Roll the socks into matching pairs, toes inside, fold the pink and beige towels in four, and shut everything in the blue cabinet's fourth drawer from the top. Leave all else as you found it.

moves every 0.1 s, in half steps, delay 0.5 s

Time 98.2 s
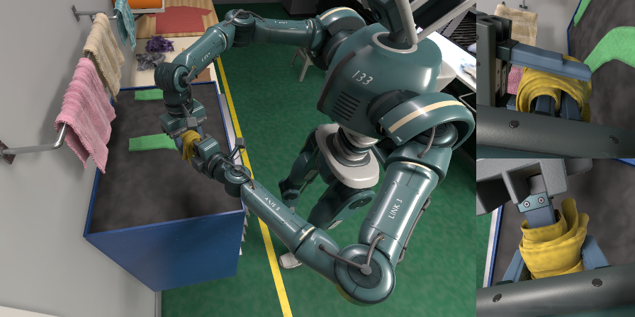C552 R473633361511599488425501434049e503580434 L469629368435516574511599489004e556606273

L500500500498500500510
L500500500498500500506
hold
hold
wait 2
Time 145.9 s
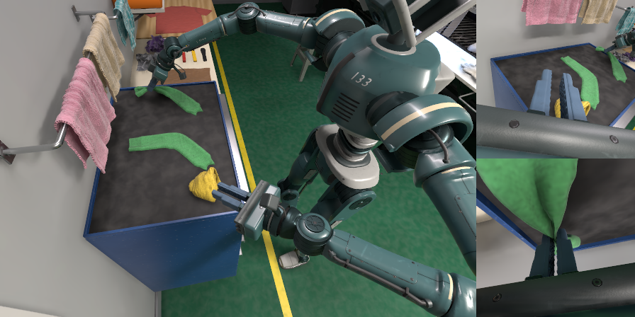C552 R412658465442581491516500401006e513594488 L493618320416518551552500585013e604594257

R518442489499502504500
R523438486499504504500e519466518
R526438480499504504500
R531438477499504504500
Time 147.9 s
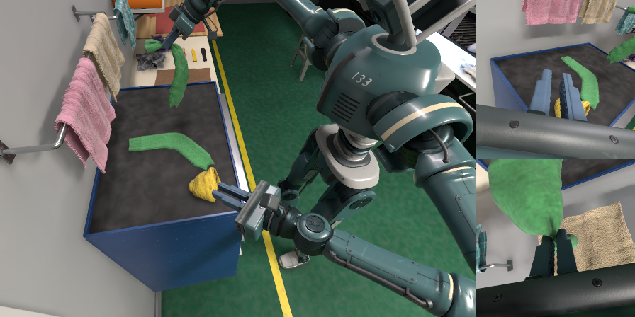C552 R445599441431572498503500400006e529567502 L493618320416518551552500585013e604594257

R549498444500506498500
R549498444500506500500e483468458
R549498442500506500500
R549498442500506498500
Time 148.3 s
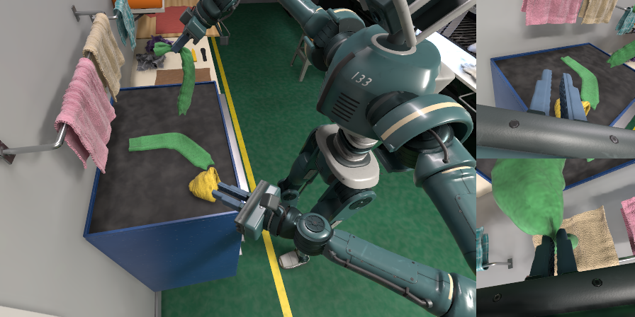C552 R455597431429570501499499400006e528564499 L493618320416518551552500585013e604594257

R547500444500506498500
R545500443500506500500
R542498447498508500500
R540498450498506500500
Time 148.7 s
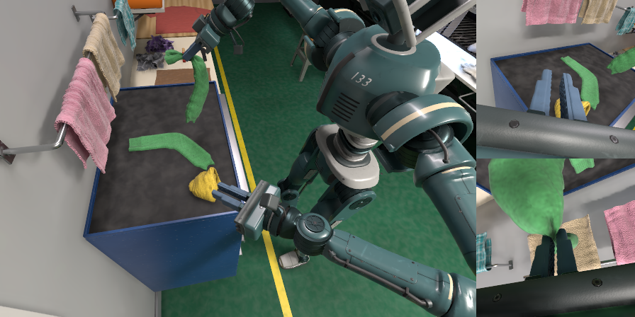C552 R466597419429570504494500400006e524558491 L493618320416518551552500585013e604594257

R535500456500506500500
R532500459500506498500
R527500462500506498500
R524504468500504500500e500484457
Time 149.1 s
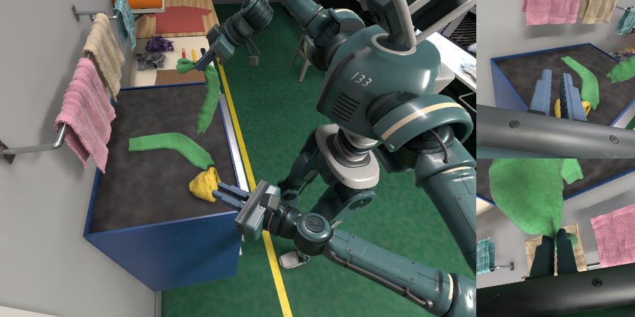C552 R476596407430571508489500401006e520552479 L493618320416518551552500585013e604594257

R520510471500504500500
R519514475500504500500
R517520477500504500500
R514522478500504500500
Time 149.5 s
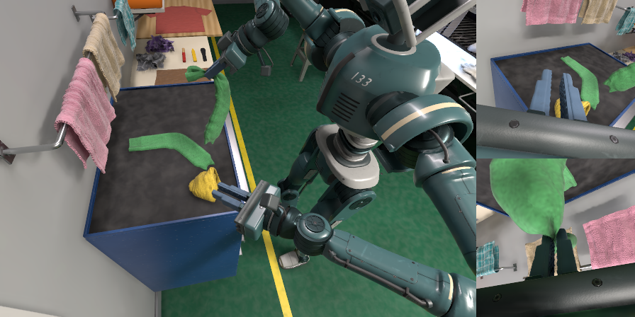C552 R484596397430571511484500401006e517548468 L493618320416518551552500585013e604594257

R512522482500504500500
R509518485
R505510493
hold
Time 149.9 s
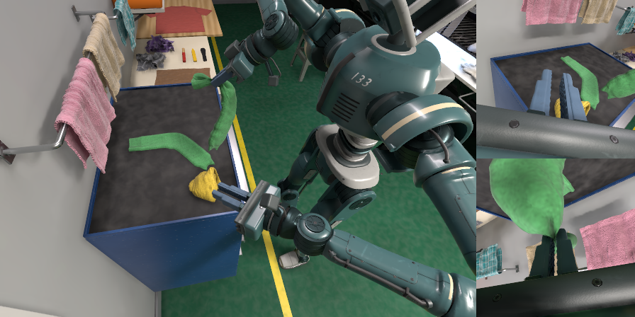C552 R488598392431571513481500402006e517545459 L493618320416518551552500585013e604594257

R500500500
hold
hold
hold
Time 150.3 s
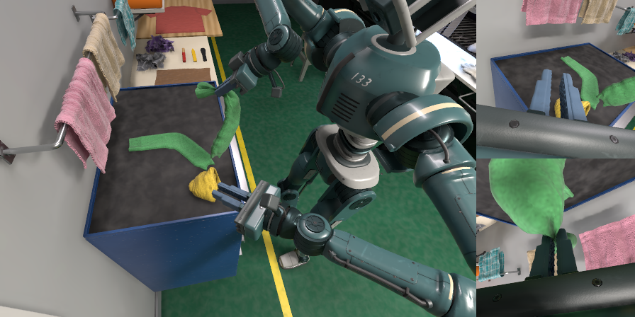C552 R491603388431571515479500402006e515546452 L493618320416518551552500585013e605594257

R500500500500502500500
hold
hold
hold
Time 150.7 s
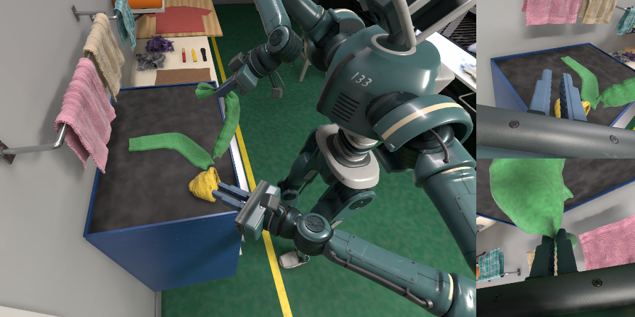C552 R491603388431571514479500402006e515546452 L493618320416518551552500585013e605594257

R494518501
R488536500
R479536502
R473530505
R466526508
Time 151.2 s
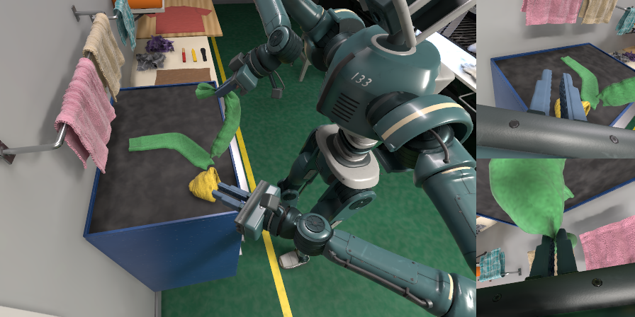C552 R491603388431571515478500402006e515546452 L493618320416518551552500585013e604594257

R461524511
R462522509500500498500
R462522509
R462522509500498498500
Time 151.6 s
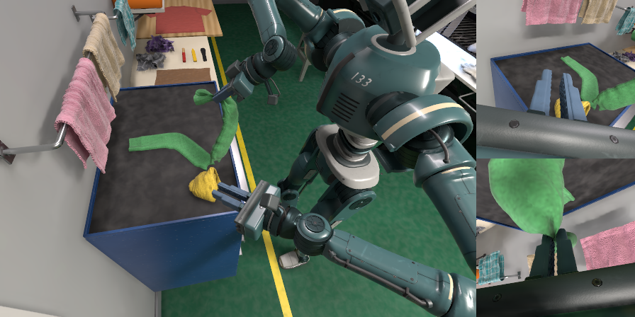C552 R488608388431571515479500402006e513549451 L493618320416518551552500585013e604594257

R462522509
R464524508498496498500
R464524508
R464522509498498498500
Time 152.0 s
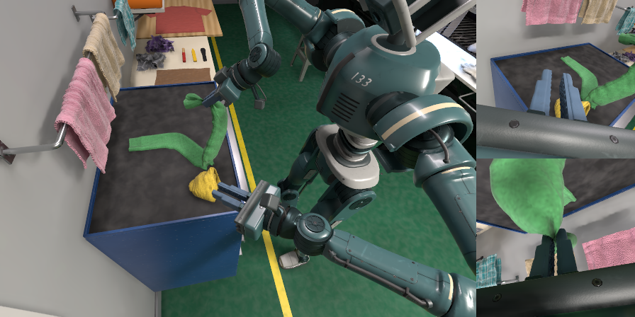C552 R480614390431571515478500402006e511553453 L493618320416518551552500585013e604594257

R464522508498498498500
R464524508500498498500
R464524508500496498500
R466524508498496498500
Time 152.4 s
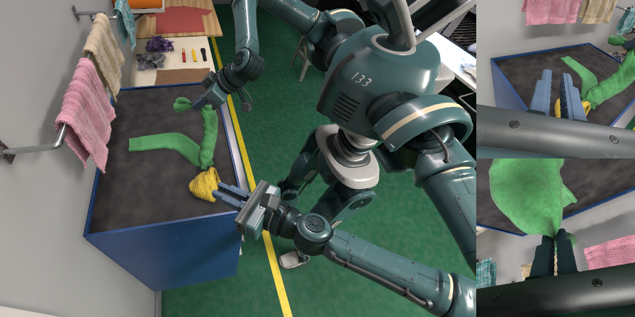C552 R473618391432572514480500402006e509557456 L493618320416518551552500585013e605594257

R466526508498496498500
R464526508501494496500
R466526506501492496500
R469526504499492496500
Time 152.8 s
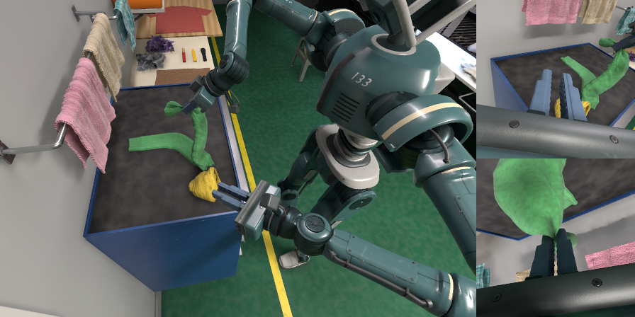C552 R464624393433574512482500402006e508561458 L493618320416518551552500585013e605594257

R466528506499492496500
R466528506499492496500
R467528504499492496500
R469528504499492496500
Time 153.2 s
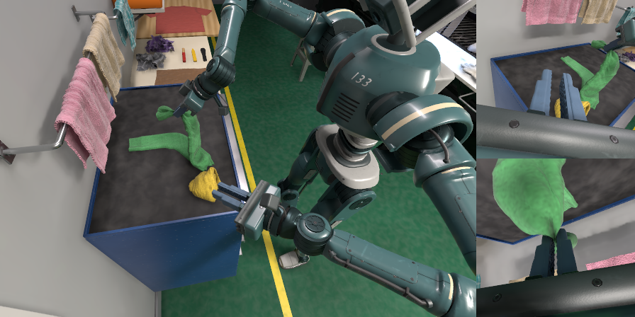C552 R456630395435575510486500401006e507566460 L493618320416518551552500585013e605594257

R469528504499492496500
R468530506501492496500
R471532505501492496500
R471532503499492496500
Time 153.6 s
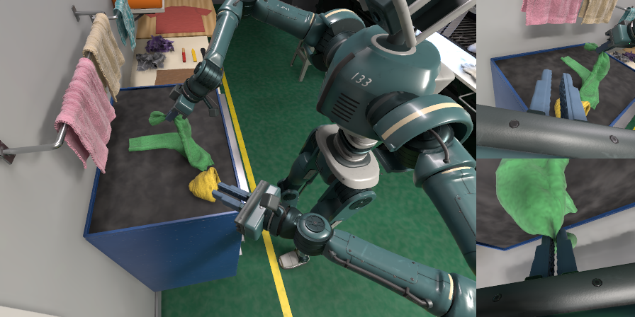C552 R449636396437578505492500400006e505570461 L493618320416518551552500585013e605594257

R471530503499492496500
R471530501501490496500
R473532501501490494500
R473534503501490494500
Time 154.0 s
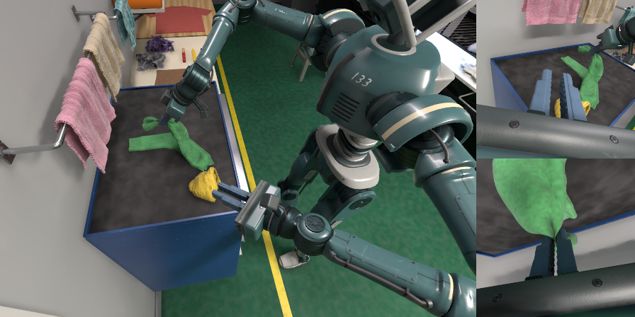C552 R442642397440580501498500400006e504575461 L493618320416518551552500585013e605594257

R473534503499490494500
R473534501499490494500
R475534501501490496500
R475538501501490496500
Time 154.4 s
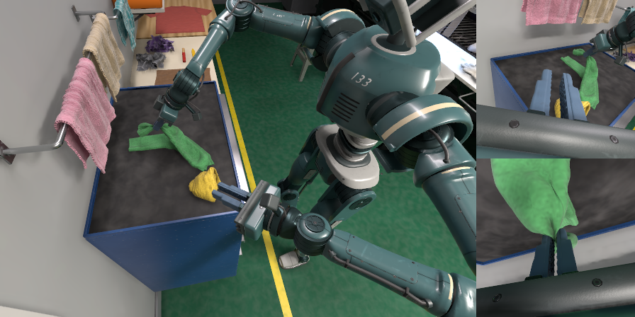C552 R435649397443582498504500400006e503580460 L493618320416518551552500585013e605594257

R477534502501490496500
R486520499
R496506499500498498500
hold
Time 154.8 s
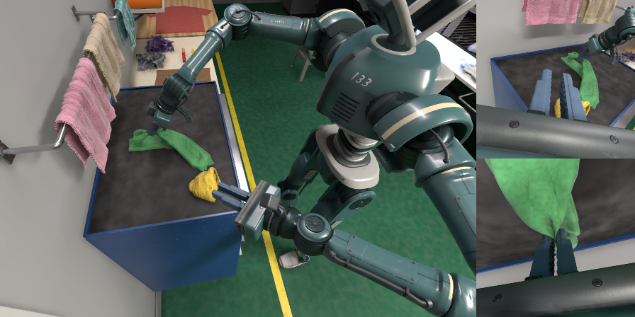C552 R429657398448585493512500401006e502586457 L493618320416518551552500585013e605594257

hold
hold
R500500502500500500524
hold
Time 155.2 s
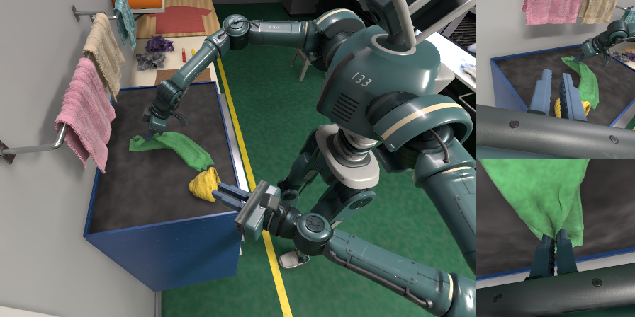C552 R425664398451586491518500402006e502592454 L493618320416518551552500585013e605594257

R500500500
hold
hold
hold
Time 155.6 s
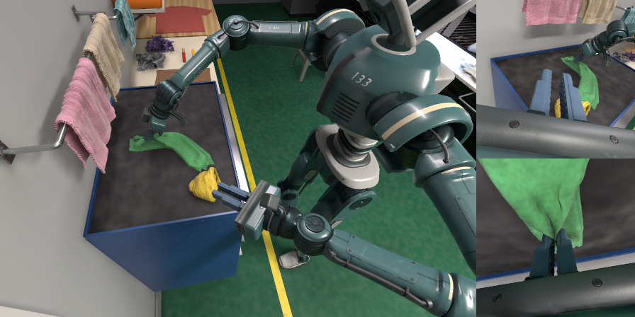C552 R425664398451587491518500402006e502592454 L493618320416518551552500585013e605594257

R500500500500500500530
hold
hold
hold
hold
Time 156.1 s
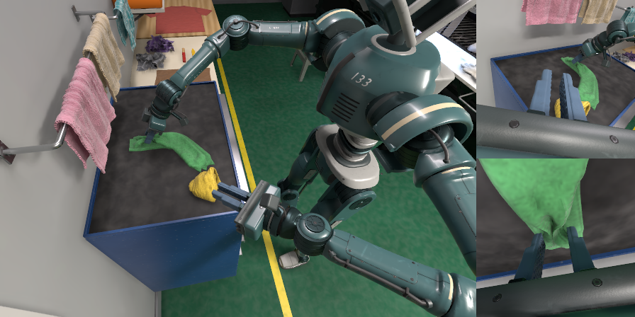C552 R425664398451587491518500402030e502592454 L493618320416518551552500585013e604594257

hold
R500500500500500500538
hold
hold
